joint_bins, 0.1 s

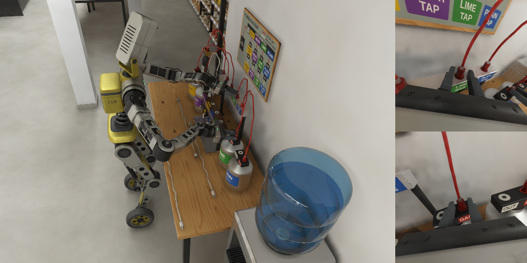R joints 60 70 -81 116 -7 -53 94, 558 -334 242, 95 -13 -28, -14 -99 0, 29. L joints 62 8 -55 83 19 -48 36, 640 -81 342, 82 -50 -28, -52 -85 1, 29. Torso joints 435. Base. Camera 65 -1419 1321, 19 72 -67, 97 -22 4

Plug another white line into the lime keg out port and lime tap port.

127 135 128 136 129 127 126 68 126 133 128 140 129 120 129 68 128 128 128 128
